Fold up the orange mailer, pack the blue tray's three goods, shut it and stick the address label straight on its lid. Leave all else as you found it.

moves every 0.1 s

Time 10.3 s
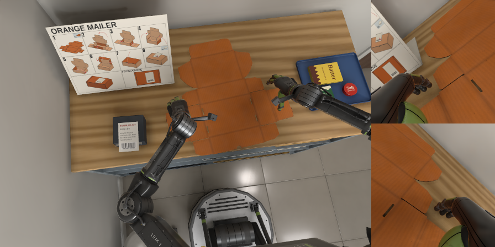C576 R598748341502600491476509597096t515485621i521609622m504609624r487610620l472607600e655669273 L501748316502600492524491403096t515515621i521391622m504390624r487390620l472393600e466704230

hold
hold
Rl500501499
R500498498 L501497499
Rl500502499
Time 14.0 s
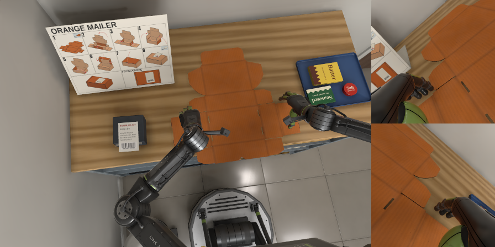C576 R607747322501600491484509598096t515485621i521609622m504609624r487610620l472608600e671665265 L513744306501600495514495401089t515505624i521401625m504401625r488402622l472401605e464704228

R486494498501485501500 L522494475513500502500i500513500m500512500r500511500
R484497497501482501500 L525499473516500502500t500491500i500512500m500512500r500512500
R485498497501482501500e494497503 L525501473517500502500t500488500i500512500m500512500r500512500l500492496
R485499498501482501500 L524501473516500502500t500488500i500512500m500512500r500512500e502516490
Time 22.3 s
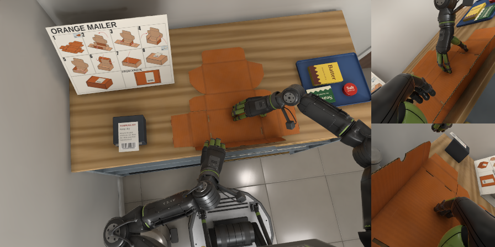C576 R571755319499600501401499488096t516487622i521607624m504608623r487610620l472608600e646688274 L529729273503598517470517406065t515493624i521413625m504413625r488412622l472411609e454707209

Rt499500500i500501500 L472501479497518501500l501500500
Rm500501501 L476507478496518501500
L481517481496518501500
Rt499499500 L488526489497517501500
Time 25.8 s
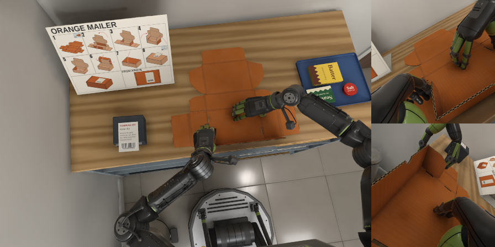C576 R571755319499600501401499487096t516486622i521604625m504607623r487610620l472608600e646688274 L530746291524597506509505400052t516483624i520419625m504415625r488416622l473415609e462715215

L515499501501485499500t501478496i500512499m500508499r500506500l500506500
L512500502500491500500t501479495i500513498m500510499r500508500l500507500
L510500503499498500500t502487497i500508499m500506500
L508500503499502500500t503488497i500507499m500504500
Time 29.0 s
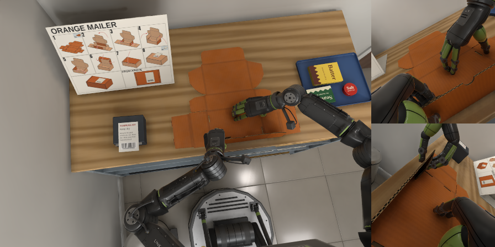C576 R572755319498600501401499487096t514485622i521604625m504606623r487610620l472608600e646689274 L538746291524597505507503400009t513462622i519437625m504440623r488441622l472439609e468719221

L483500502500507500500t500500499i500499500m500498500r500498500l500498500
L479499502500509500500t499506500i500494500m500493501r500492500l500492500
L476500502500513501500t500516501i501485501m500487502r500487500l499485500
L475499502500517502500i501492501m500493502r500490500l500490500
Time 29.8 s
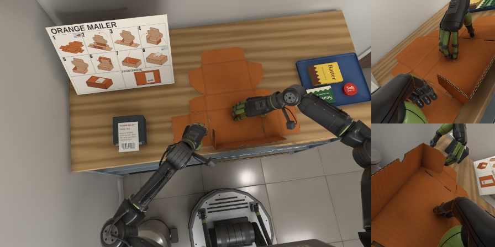C576 R572755319498600501401498487096t514485622i521604625m504606623r487610620l472608600e646689274 L518746292518598496464503407048t515485624i521422625m504422625r488421622l472419609e455706211

L487499504501510502500i500498500l500498500
hold
L499499500
L500499500
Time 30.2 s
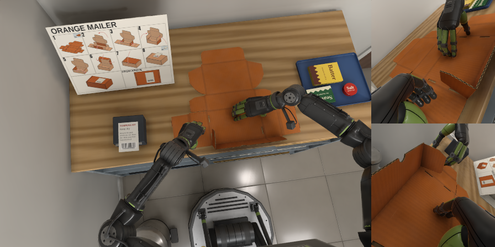C576 R571755319498600501401498487096t514485622i521604625m504606623r487610620l472608600e646689274 L515746292517599496458503409050t515486625i521421625m504421625r488420622l472418609e454704211

R503509497499500498500 L501497500500501501500t500505500i500494500m500494500r500494500l500495500
R506492497499503499500e508489500 L501485499500503501500t500517500i500482500m500483500r500482500l500484497
R508470498499506499500t501510503i500496501m500493502r500486502l500490506 L502470500501506501500t500527498i500476499m500473499r500472498l500477491
R509452499500509501500t501518504i500491502m500489501l500489506 L505464502502511502500t500523496i500479497m500478498l500484493
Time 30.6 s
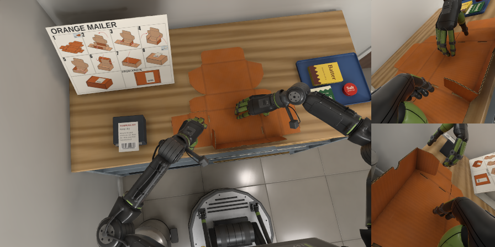C576 R573747320499600500400499494095t515491624i521599626m504603625r487602621l472602604e650684274 L515738293515599496452503412094t515508624i521399625m504398625r488396621l472398604e453702212

R511450494501510501500t501527505i500487502m500488501 L511467504502515502500i500488497l500491495
R517459484501511502500t500503500i500504498m500496500r500496500l500498501 L519476511502517502500m500496499r500497499l500497498
R524470474501512502500t500503498i500502497m500494500r500496500l500493503e540475482 L525486519502517502500l500498499e510500519
R529485467500512502500r500495500l500494503e543480476 L529493522502517502500l499496498e525499536
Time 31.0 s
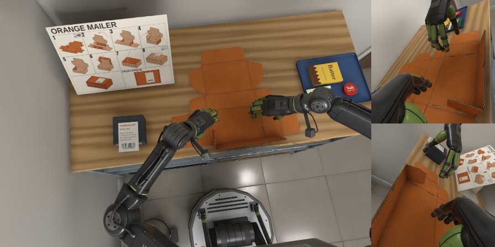C576 R582731312496600503401496511073t515505625i520592627m504594625r488594622l472593608e665672268 L523729300511599496431505427096t515515621i521391623m504391624r488391620l472394601e458699223

R530495461500511502500t500498499i501497498m500495500r500495500l500497501e543487472 L530497523502517503500
R531500458500511502500t500501500m500495500r500495500l500498501 L530501522502517503500l500500499
R527499462501510502500i500496500l500499500 L526501519502515503500l500501501
R514499477500506501500t500511500i500495500m500498500 L514501509502508501500
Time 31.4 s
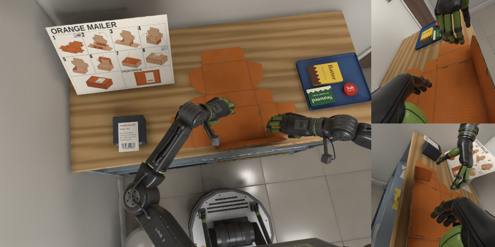C576 R594731296494600505404492527067t515506625i521589626m504588625r488588622l472589609e684668255 L536729309506600496416503446096t515515621i521391623m504391624r488390620l472392600e471699238

R503499492t500501500i500498500m500499500 L503500501501502500500
Rt500507500i500496500m500497500
Rt500496500i500501500m500499500
Ri500501500
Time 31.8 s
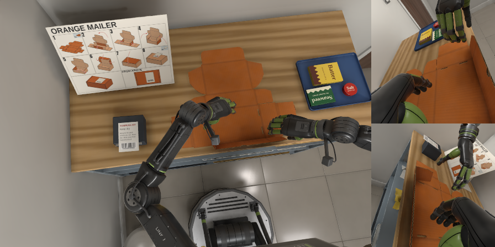C576 R594731296494600505404493527062t515510625i521586626m504586625r488588622l472589609e685668254 L535730309506600496416503446096t515515621i521391623m504391624r488390620l472393600e472699239

Rm500501500 L500499499
hold
R501499497 L501500499500501500500
R512499482500505500500 L509508506501507501500
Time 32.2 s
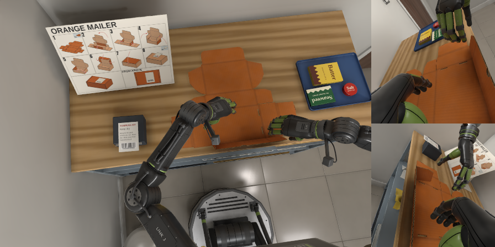C576 R595731294494600504404493528065t515507625i521587626m504587625r488588622l472589609e686668254 L536730310506600496415503448096t515515621i521391623m504391624r488390620l472393600e472700239

R525500465501510501500 L517518513502514502500
R530502458501511502500 L516526510502517502500
R529506459501511502500 L509531504503517502500
R521521471501510501500 L502535500503517502500
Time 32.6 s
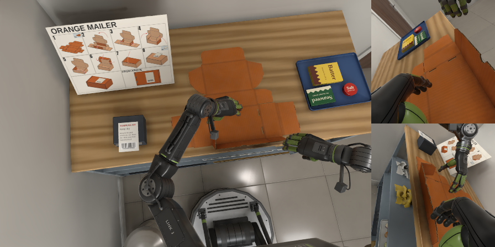C576 R608733278492599508411489544065t515507625i521587626m504587625r488588622l472589609e699671236 L541743314502600498404501471096t515515621i521391623m504391624r488390620l472393600e481703244

R511536485500508501500 L499534499502516502500
R503545496 L498526500502511502500
R500546502500501500500 L499517500501504501500
R499530502 L499511500
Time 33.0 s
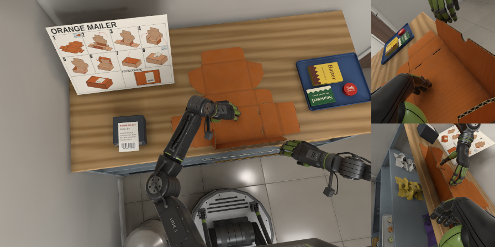C576 R610753276492599507413489549065t515507625i521587626m504587625r488588622l472589609e700677235 L541754314500600500401500484096t515515621i521391623m504391624r488390620l472393600e486707246

L499509498
R499499498 L499506497
Re498498503
Lt500501500m501498500
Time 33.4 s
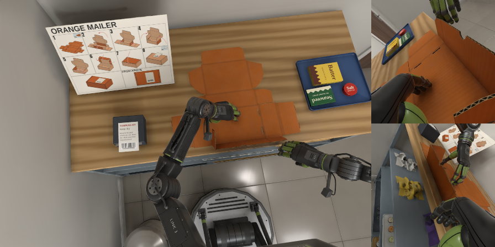C576 R609753276492599508413489548065t515507625i521587626m504587625r488588622l472589609e699678236 L541755314501600501401501484096t515515621i521391623m503391623r488390620l472393600e486708245

Lt500496501i500503501m501500500
Lt500491503i500505502m500501501
Lt500489503i500506502m500502501
R500497506499502501500 L500506498
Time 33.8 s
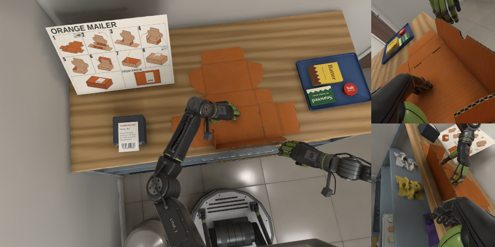C576 R609753276492599508413489549065t515507625i521587626m504587625r488588622l472589609e699678236 L541754314501600501401501484096t515513622i521395624m504390623r488390620l472393600e486707245

R499494519498506502500 L500510498t500492502i500502500
R498491529496510503500 L500513498t500494502i500500499
R499488533494512503500 L499513498t500496501i500499499
R498488531493512502500t500498500i500501500m500501500r500502500l500501500 Lt500497501i500498500
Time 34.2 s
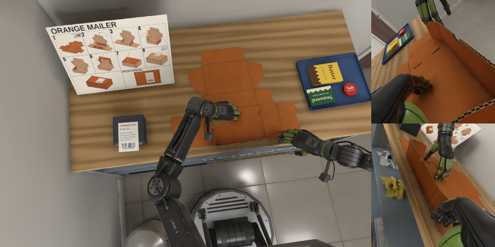C576 R609749289488599502422489562065t515507625i521587626m504587625r488588622l472590609e697677240 L541755314501600501401501484096t515514622i521395623m504392622r488390620l472393600e487707245

R495492524493510501500 Lt500497501i500497500m500500502
R493495518492508501500m500502500r500501500e489493517 Li500499500
R493496516492508501500 Lt500495501i500501500
R490497516493509501500m500502500 Lt500496501i500500499
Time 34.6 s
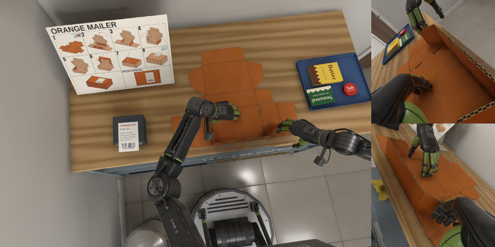C576 R606747296486599492432496573068t515505625i521588626m504587625r488589622l472590609e692674247 L541755314501600501401502484096t515514622i521394624m504392623r488390620l472393600e487708245

R484499515493512501500m500502500 Lt500497501
R480501511495515502500m500502500 Li500499500
R478501506497517502500 Lt500494501i500501501m500501501
R477500502498518502500t500501500i500500499m500499500r500499500l500499500 Lt500492502i500502501
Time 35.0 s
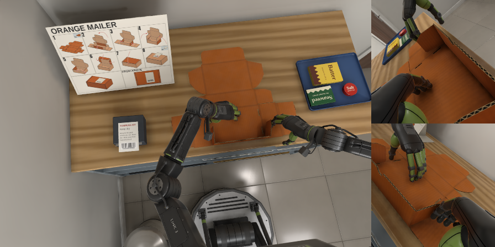C576 R597748300481598489451500587068t515505625i521587626m504589625r488589622l472590609e686676254 L541755314501600501401501484096t516514622i521394624m505392623r488390620l472393600e487708245

R478499498500518503500t500509500i500496500m500497500 Lt499494501
R480499496501518503500t501517499i500492500m500494500r500497500l500498500
R483498495502519502500t501526496i500486499m500491499 Lt499495501
R484498495503518501500i500487499m500490499r500494500l500495500
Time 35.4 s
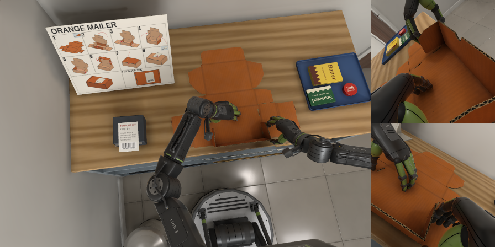C576 R589747299476597498477496597037t516527623i521576625m504581625r488586622l472588609e680683258 L541755314501600501401501484096t516513622i521394624m505391623r488390620l472393600e487707245

R485499496502517501500t499490500i500503500m500499500l500497500e480509514
R486499498500513501500t501487502i500504501m500498501r500493500l500493500
R486500499t506487503i501505501 Lt499494502
R490501501t502497501i501496500m500495500r500495500l500494500
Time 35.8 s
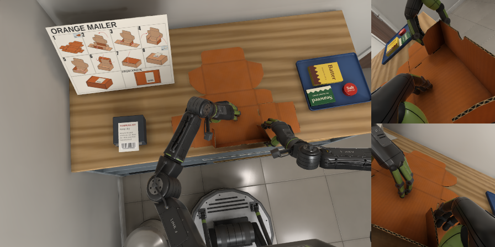C576 R584747298475597503492495600049t515514625i521578626m504578625r488579622l472580609e673686263 L541755314501600501401501484096t516514622i521395624m505391623r488390620l472393600e487708245

R493501501499497499500t501501500i500499500m500499500r500495500l500495500
R494501500498496499500t500510499i500496500m500499500r500495500l500496500
R494500500499495500500t501521497i500492499m500497499 Lt500496501i500499500
R493500499499495500500t502528493i500486497m500494498 Lt500497501m499500502
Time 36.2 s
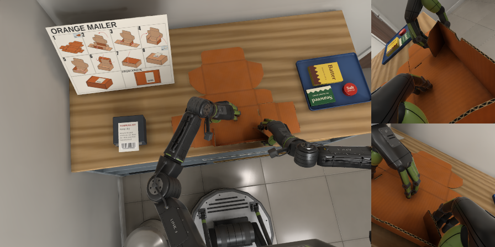C576 R581747298475597499486497599033t514525623i521572625m504574625r488573622l472575609e671686264 L541755314501600501401501484096t516514622i521394624m505392623r488390620l472393600e487708245

R494500499499497500500t503522494i500487497 Lm499500501
R494499499499498500500t503519494i500486496m500491498r500494500l500494500 Lt500498500i500499499
R494499498500498500500t503513496i500489497m500492499r500493500l500492500
R494498498500498500500t503513496r500493500l500493500 Lt500499500
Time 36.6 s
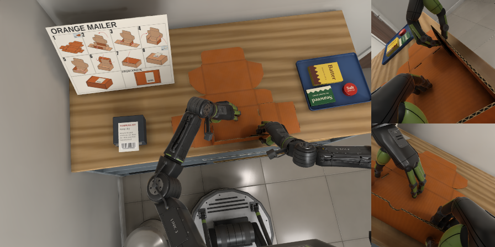C576 R579748297476597497482498598008t514538620i521558622m504564623r488567622l472569609e670686265 L541755314501600501401501484096t515514622i521393623m504392623r488390620l472393600e487708245

R495499498t504513496i499495499m500496500r500495500l500495500 Lt500495501i500501500
R495499498t504513496i499494499m500496500r500495500l500496500 Lt500491503i500503502m500502502
Rt504513496i500492499m500496500l501496500 Lt500486503i500505502m500503502
Rt504513495i500490497m500497500r500497500l501497500
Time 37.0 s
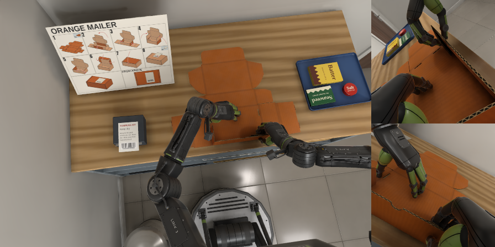C576 R579747296476597497482498598004t514540621i520559623m504560623r488562622l472563609e670686265 L541755314501600501401501484096t515514622i521396624m504392623r488390620l472393600e487708245

Rt505514495i500489497m500497500r500497500l500497500 Lt500489503i500502501m500502502
Rt505515495i500488496m500497500r500497500l500497500 Lt500492502i500499500m500502502
Rt505516494m500497500r500497500 Lt500496501i500498499m499501501
R495500499t505517493i500487495m500497499r500497500l500498500 Lt500497500
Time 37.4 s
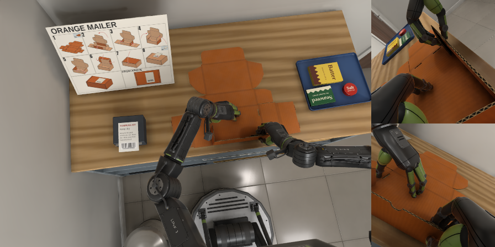C576 R579747296476597497482498598003t514540622i521558624m504557623r488558622l473560609e670686265 L541754314501600501401501484096t515513622i521397625m504392623r488390620l472393600e487708245

Rt505518493i499486495m500496499l500498500 L499509497t500498500i500496498m499500501
Rl500498500 L499498497t500499500
R496500494t505519493r500499500 L500493493
R501500483 L503493483t500501500e488498494
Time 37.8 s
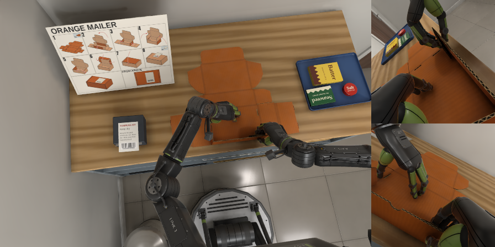C576 R578747296476597497482498598002t514540622i520558624m504556623r488556622l472558609e669686265 L541753313500600500401500484096t515513622i520397625m504392624r488390620l472393600e486707245

R506501473i500485494m500495498r500498500l500498500 L505495474t500503500i501494498m500499500l500499499
R507501470t505520492 L506497472
R507501471e506504495 L506498473500501500500i500495498l500498499
R507501473t505522490i500486495e505502496 L506499474
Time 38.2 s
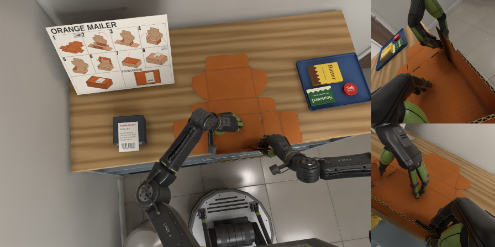C576 R581747284475597498482498598003t515539623i520557624m504556623r488554622l472556609e672687263 L544752301500600500401500485096t515516622i521392623m504391624r488390620l472393601e479709239

R507501473500501499500t504520492i501487496r500499500l500499500e503503497 L506499475i500499499
R507501472t504521491i501486495m501495498e504503497 L506500474
R505501477t504522491e503504497 L505501478i500498499
R503501488t503523490 L502506489
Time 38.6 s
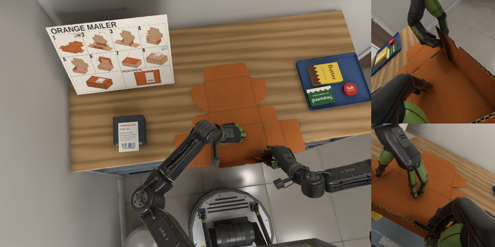C576 R583747274476597498483497598003t515538623i522556624m504555623r488554622l472555609e674689261 L546753291500600500401500485096t515516622i521395624m504391624r488390620l472392600e474711234

R501501496t502513496i499493498m500497499 L501510497
R501501498t500501500i499500500m500499500 L500508500
R500499500500500500500t500501500m499500500 L500499500500500500500
Rt500501500 Lt500500499i500495497
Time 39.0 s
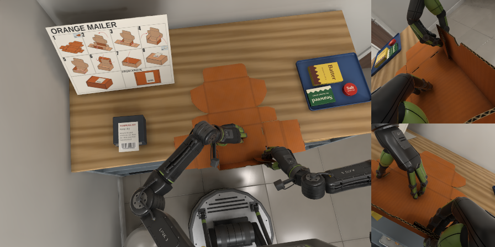C576 R583747274476597499483497598006t515536624i521557624m504556624r488554622l472555609e674689261 L547754292501600501401501485096t515515622i521395624m504391624r488390620l472392600e474712234

Rt501502499
Li500496498
Rt501503499i501500500m501499500
Rt500504499 L500500498
R500500497 L500505498i501497498m501500500
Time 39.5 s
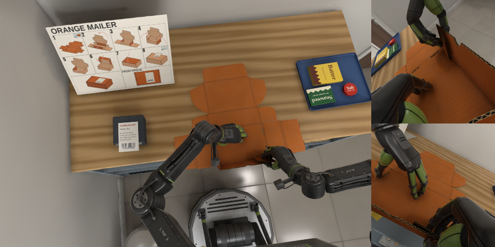C576 R583747274476597498483497598006t515535624i522557625m504556624r488554622l472555609e674689261 L547754292501600501401501485096t515515621i520395624m503390624r488390620l472392600e474712234

R501501495501500500500t500501499i500504500m500504500r500504500l500504500 L499510499499501501500
R503500497m500504499 L499511498i501496498
R505500501t501498499i500505500m500505499r500505500l500505500 Lt500499501i500495497
R508500504500498500500t500492499i499508500m500508500r500510499l500510500 L499510498t499499501i500494496
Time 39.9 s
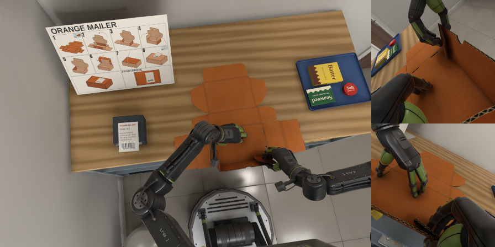C576 R585747273476597499483496598011t516535623i522562625m504560623r488558622l472559609e676689260 L547755292502600501401502485096t515516621i521395624m504391623r488390620l472392600e475712234

R511499505500496500500t500491500i499509500m500506502r500510500 Li500493496
R514498505500494500500t499489500i499512500m500507502r500510500l500510500 Li501493495m501500501
R518498505500492500500t500492501i499511500m500507501r500507500l500508500 L499510497499500502500i501493495m500500502
R521499506500488499500t500493501i500506500m500508500r500507500l500508500 Li500499499
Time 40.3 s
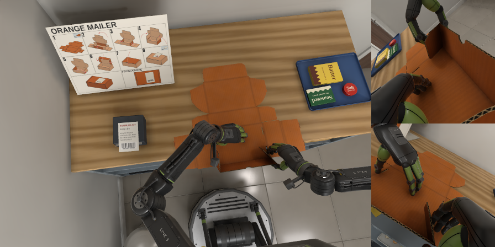C576 R591747275476597497474497596034t515523623i521576625m504569625r488571622l472572609e684686254 L547755292502600501401502485096t515516621i521389620m504391623r488390620l472392600e475712234

R523499506500484499500t500494501m500507500r500506500l500507500 Lt499498500i500502501m500499502
R524499506501482498500t500494501i500501501m500506501r500506500l500507500e523481475 Li500504503
R524498507502482497500t500495500m500505500r500505500e517481479
R523498509502482496500i500501500m500503500 L499511498
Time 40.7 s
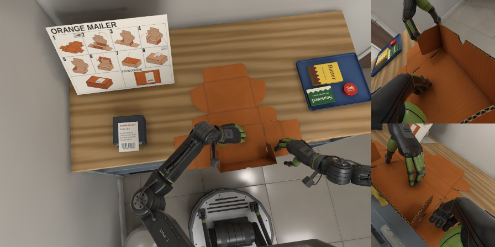C576 R601747278481598493450497586047t515516625i521579626m504578625r488578622l472581609e694678244 L547755292502600502401502485096t515516621i521390622m504391624r488390620l472392600e474712233

R522498511502483497500 Lt499498501
R514498508502489498500
Lt499497501
R500500500500499500500
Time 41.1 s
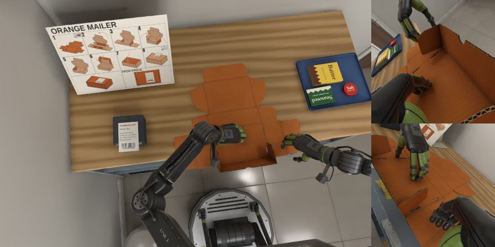C576 R608747281486599492436497577049t515515624i521579625m504579625r488579622l472581609e697674240 L547755292502600502401503485096t515516621i521391623m504391624r488390620l472392600e474712233

hold
hold
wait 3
R500500501 Lt499496501
hold
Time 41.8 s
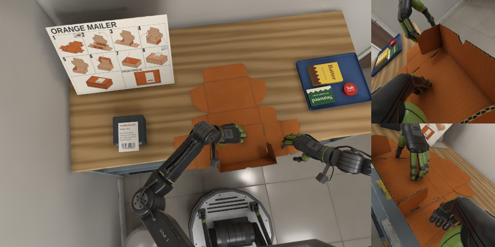C576 R608747281485599492436497577050t515515624i521579625m504579625r488579622l472581609e697674240 L547755292502600502401502485096t515516621i521391623m504391624r488390620l472392600e474712233

Lm500499501
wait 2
R499490501t500506500i500495500m500495500r500495500l500495500 L500501498t500489503i500511502m500511502r500510502l500511506
R499482503500499500500 L503492498i500513503m500512502r500511502l500512507
R499482509503494504500i500495500m500495500r500495500l501495500 L509487498i500508501m500513501r500511501l500510505
